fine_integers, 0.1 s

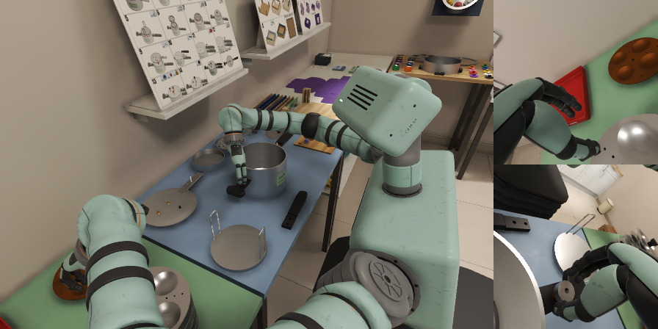R 526 -124 122, -1 1 -100, -58 82 1, 36, tips 12 15 105, 20 64 106, 5 64 106. L 539 388 216, 0 0 -100, -91 -42 0, 44, tips 12 -11 105, 17 -67 105, 3 -68 105. Base. Camera 115 512 685, 43 -71 -56, -87 -49 -5
52586,-12389,12186,9532,-29883,-116,3641,1233,1484,10492,1981,6368,10558,495,6401,10584,53925,38757,21634,-26451,16858,-19,4398,1210,-1083,10479,1749,-6730,10531,321,-6752,10533,0,0,0

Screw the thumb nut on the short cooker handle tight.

52685,-12393,12740,16113,-26877,-94,3759,1248,1398,10492,1978,6418,10555,495,6458,10602,53914,38820,21609,-26455,16865,-26,4387,1223,-1085,10478,1745,-6660,10530,324,-6762,10532,-2,4,-2
